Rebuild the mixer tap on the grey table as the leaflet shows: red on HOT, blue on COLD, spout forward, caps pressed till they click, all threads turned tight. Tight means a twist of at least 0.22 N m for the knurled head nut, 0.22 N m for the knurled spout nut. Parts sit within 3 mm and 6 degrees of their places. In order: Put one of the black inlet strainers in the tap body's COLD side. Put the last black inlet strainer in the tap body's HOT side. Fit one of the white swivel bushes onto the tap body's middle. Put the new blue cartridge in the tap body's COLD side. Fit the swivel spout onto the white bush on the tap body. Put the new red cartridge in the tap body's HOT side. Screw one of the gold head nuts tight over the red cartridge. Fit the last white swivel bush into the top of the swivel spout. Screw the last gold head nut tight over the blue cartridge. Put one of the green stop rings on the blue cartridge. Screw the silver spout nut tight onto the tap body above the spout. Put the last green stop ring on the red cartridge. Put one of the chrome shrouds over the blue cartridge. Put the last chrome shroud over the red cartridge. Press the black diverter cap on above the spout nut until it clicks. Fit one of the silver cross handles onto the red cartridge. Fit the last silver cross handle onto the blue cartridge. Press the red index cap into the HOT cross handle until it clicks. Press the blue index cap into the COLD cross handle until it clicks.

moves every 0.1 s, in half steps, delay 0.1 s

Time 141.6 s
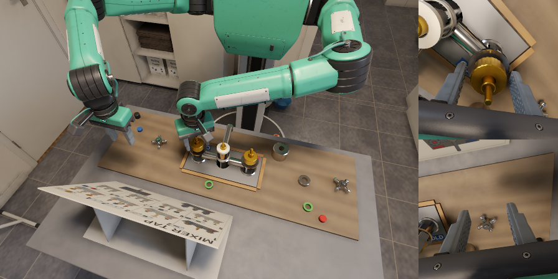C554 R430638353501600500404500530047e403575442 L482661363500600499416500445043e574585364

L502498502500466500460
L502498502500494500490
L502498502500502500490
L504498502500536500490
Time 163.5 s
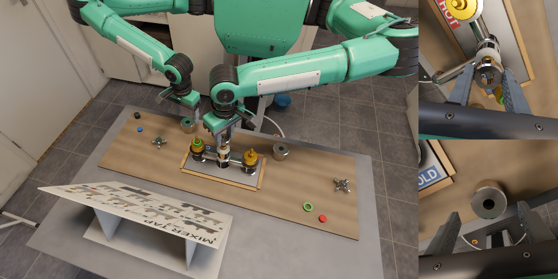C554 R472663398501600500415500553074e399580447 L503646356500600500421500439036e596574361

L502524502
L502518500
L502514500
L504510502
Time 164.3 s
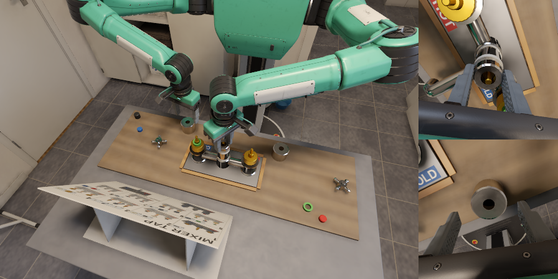C554 R472663398501600500415500553074e399579447 L503653356500600500421500439036e595577361

L504502500
hold
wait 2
L502500502500544500500
L502500502500590500500
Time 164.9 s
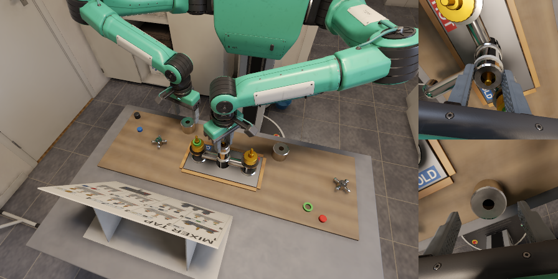C554 R472663398501600500415501553074e399579447 L503653356500600500418500443036e595578360

L502500500500606500500
L502500500500606500500
L502500500500606500500
L502500500500606500500
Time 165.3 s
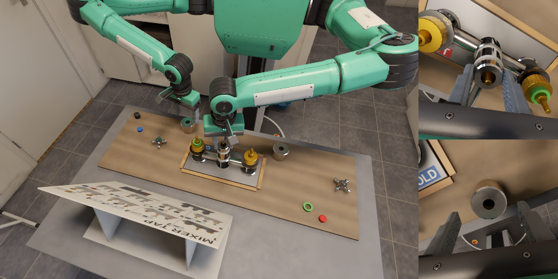C554 R472663398501600500415501553074e399579447 L503653356500600500402500519036e596582360

L502500500500604500500e498508500
L502500502500604500500
L502500502500606500500
L502500502500606500500
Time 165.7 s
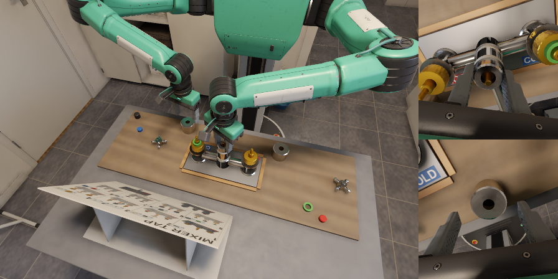C554 R472663398501600500415500553074e399579447 L503653356500600499445501584036e596584360

L502500502500606500500
L502500502500604500500
L502500502500604500500e502510498
L502500502502606500500
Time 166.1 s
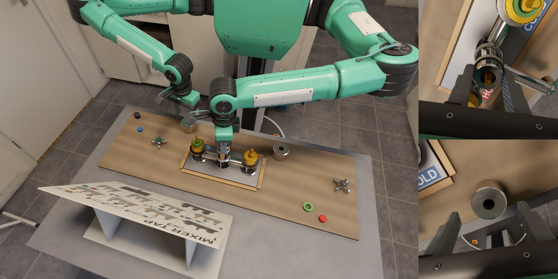C554 R472663398501600500415500553074e399579447 L503653356500600499523501597036e596586359

L502500502502606500500
L502500502500606500500
L504500502500604500500e498506500
L504500502502604500500
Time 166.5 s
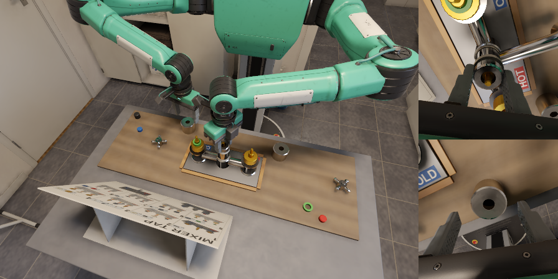C554 R472663398501600500415500553074e399579447 L503653356500600499587501550036e597588359

L504500502502606500500
L504500502500604500500
L504500502500604500500
L504500502500606500500
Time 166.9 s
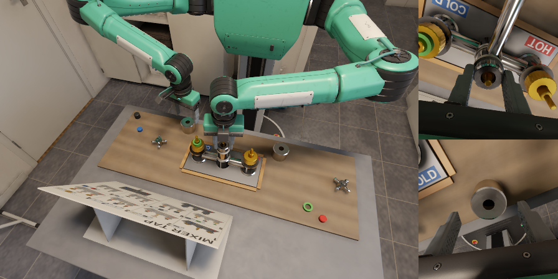C554 R472663398501600500415500553074e399579447 L503653356499600499596500472036e597590359

L504500502500606500500e498506500
L504500502500598500500
L504500502500560500500
hold
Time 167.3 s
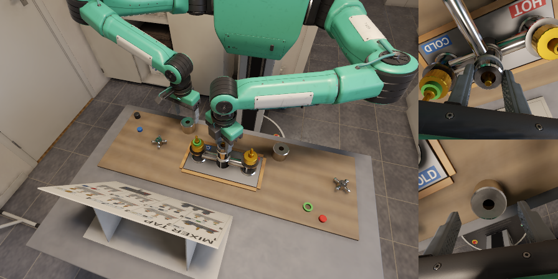C554 R472663398501600500415501553074e399579447 L503653356499600499552500414036e597590359

hold
hold
L502498502500500500500
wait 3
L504498502500500500514
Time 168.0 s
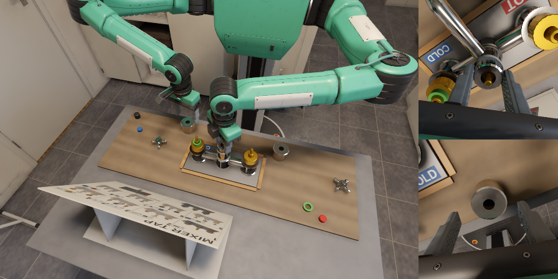C554 R472663398501600500415500553074e399579447 L503653356499600499549500413036e597591359

hold
hold
L502498500
L502498500500482500500
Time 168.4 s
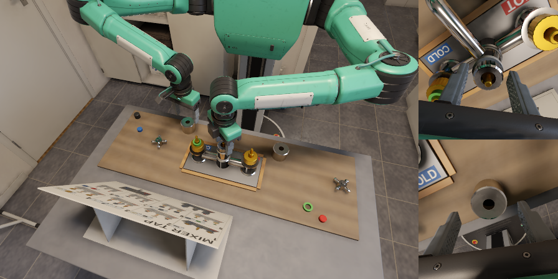C554 R472663398501600500415500553074e399579447 L503653356500600499549500413050e597590359

L502498502500436500500
L502498502500400500500
L502498502500390500500
L502498500500388500500
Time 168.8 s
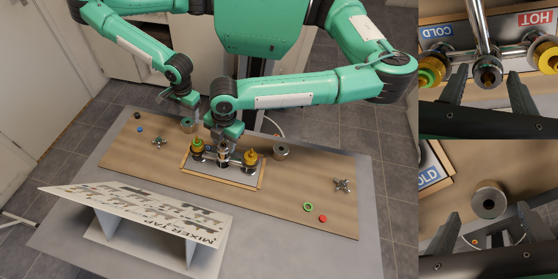C554 R472663398501600500415500553074e399579447 L503653356500600500592500460050e597590359

L502496500500386500500
L502496502500386500500e496486502
L502498502498386500500
L502498502498386500500
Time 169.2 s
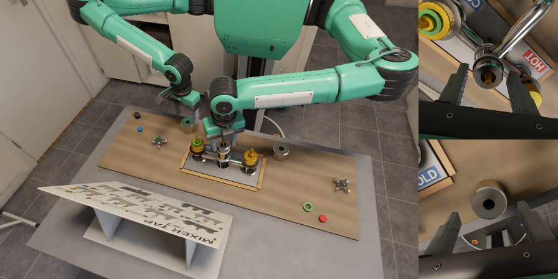C554 R472663398501600500415500553074e399579447 L503653356500600499584500554050e597587359

L502498502500386500500
L502498500500386502500
L502498500500388502500
L504498502500386500500
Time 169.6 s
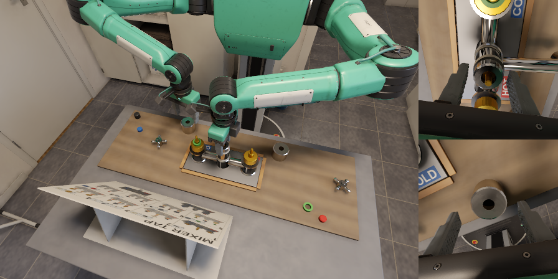C554 R472663398501600500415500553074e399579447 L503653356500600499523501597050e597587359

L504498502500386500500
L502498502500386500500e496490502
L502498502500388500500
L502498502500386500500
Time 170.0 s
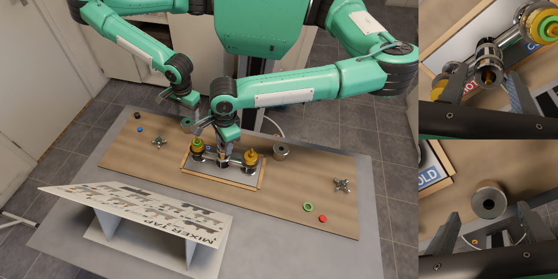C554 R472663398501600500415500553074e399579447 L503653356500600500440500580050e596584359

L502498502500386500500
L502498500498388500500
L502498500498386500500e494482503
L502498502500386500500
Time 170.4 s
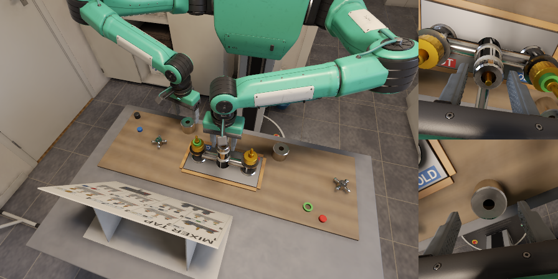C554 R472663398501600500415500553074e399579447 L503653356500600499400500505050e596581360

L502498502500386500500
L502498502500404500460
L504498502500450500460
L504498500500486500462
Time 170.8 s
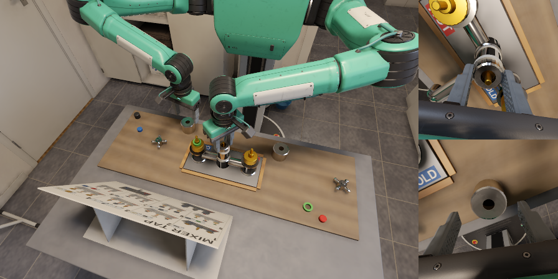C554 R472663398501600500415500553074e399579447 L503653356500600499418500442037e595579360

hold
L504498500500518500500
L504498500500564500500
L504498500500600500500
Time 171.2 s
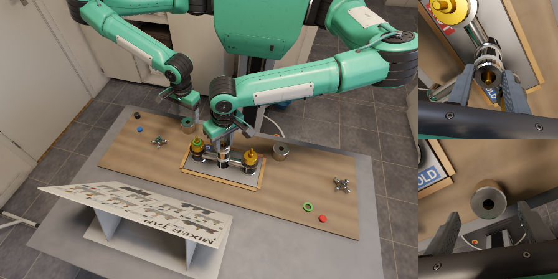C554 R472663398501600500415501553074e399579447 L503653356500600499408500462037e596580360

L504498500500612500500
L502500500500614500500
L502500500500614500500e500512498
L502500500500614500500
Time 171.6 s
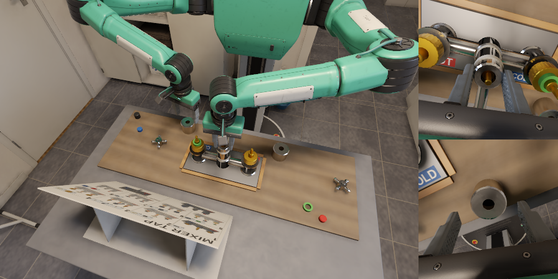C554 R472663398501600500415501553074e399579447 L503653356500600499411500546037e596583360

L502500500500614500500
L502500500500614500500
L502500500500616500500
L502500502500614500500e498506500
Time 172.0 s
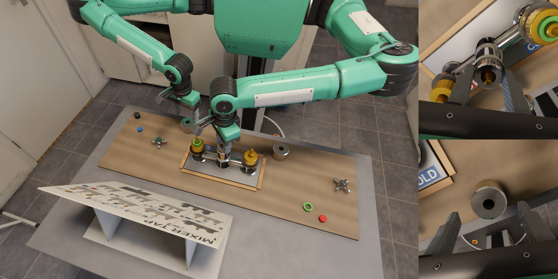C554 R472663398501600500415501553074e399579447 L503653356500600499479501598037e597586359

L502500502500614500500
L502500502500614500500
L502500502500616500500
L502500502500614500500
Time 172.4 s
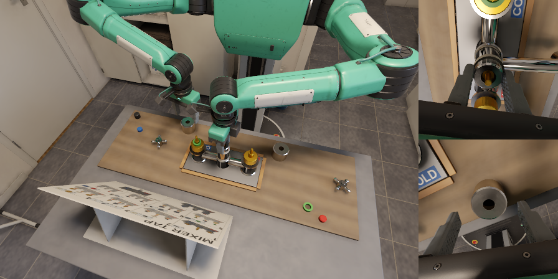C554 R472663398501600500415500553074e399579447 L503653356500600499562501578037e597588359

L502500502500614500500
L504500502500614500500
L504500502500614500500e498504500
L504500502500614500500
